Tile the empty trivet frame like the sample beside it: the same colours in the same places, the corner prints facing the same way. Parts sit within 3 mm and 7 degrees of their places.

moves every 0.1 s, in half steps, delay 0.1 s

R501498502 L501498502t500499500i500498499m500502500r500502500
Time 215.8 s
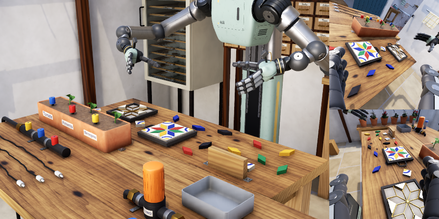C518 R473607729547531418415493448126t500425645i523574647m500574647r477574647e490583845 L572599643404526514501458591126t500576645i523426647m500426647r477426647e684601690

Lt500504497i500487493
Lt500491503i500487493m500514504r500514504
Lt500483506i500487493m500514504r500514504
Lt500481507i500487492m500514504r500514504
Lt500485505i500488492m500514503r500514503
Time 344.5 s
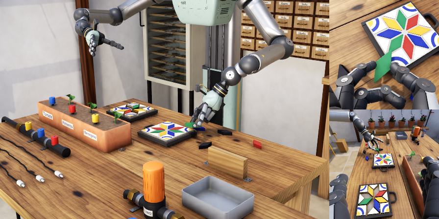C518 R433582718560532426424493435126t500425645i523574647m500574647r477574647e431558836 L524642635436577493490501599022t500519645i523397628m500479648r477522598e626582689

L426498580503532501500
L426498580501532502500
L428498579500532500500
L428498579500532500500
L427500577500530500500
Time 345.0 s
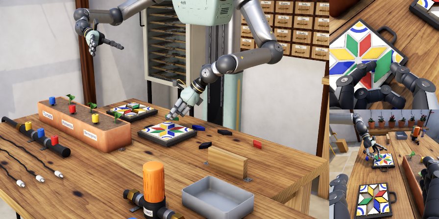C518 R433582718560532426424493435126t500425645i523574647m500574647r477574647e431558836 L503642658437577513520500598022t500519645i523397628m500479648r477522598e612586685

L427500577500530500500
L425498578500532500500
L426498580500532500500
L426500580503532501500
L426502580503532501500
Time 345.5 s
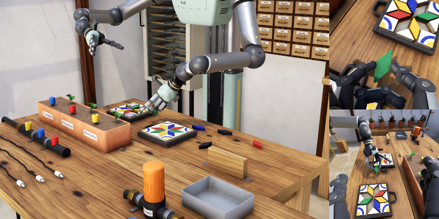C518 R432582718560532426424493435126t500425645i523574647m500574647r477574647e431558836 L482642680444577531548500588022t500519645i523397628m500479648r477522598e591589683

L425502578500530500500e409492488
L430504574500528500500e411484484
L439506565500526500500
L459510548500518500500
L478512527500510500500
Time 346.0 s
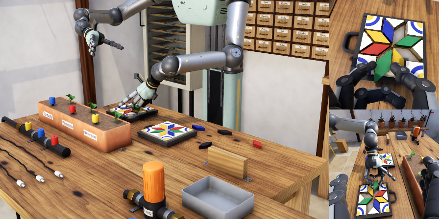C518 R432582719560531426424493435126t500425645i523574647m500574647r477574647e431558836 L464645699454577544568499573022t500519645i523397628m500479648r477522598e570587682

L494508510
hold
hold
hold
hold
hold
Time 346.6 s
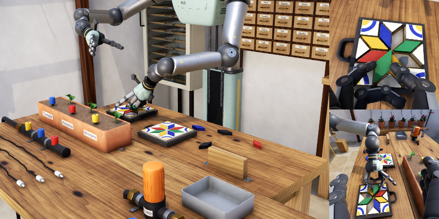C518 R432582719560531426424493435126t500425645i523574647m500574647r477574647e431558836 L463646700454577545570499572022t500519645i523397628m500479648r477522598e568587683

hold
L506500499
hold
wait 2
L502502499
L502506499
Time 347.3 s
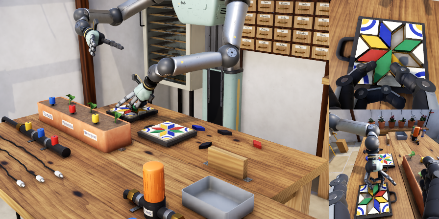C518 R432582719560531426424493435126t500425645i523574647m500574647r477574647e431558836 L463646700454577545570499572022t500519645i523397628m500479648r477522598e568587683

L502506499
L503504501
L503504501
hold
hold
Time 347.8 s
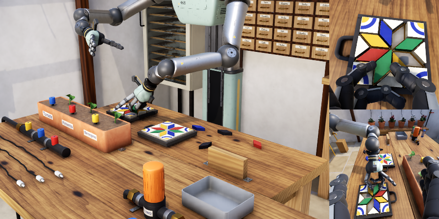C518 R432582719560531426424493435126t500425645i523574647m500574647r477574647e431558836 L463648699454577545570499572022t500519645i523397628m500479648r477522598e568587683

hold
Lt500513500m500494500
Lt500512499m500491500
Lt500512499
Lm500495500
Lt500501500m500501499
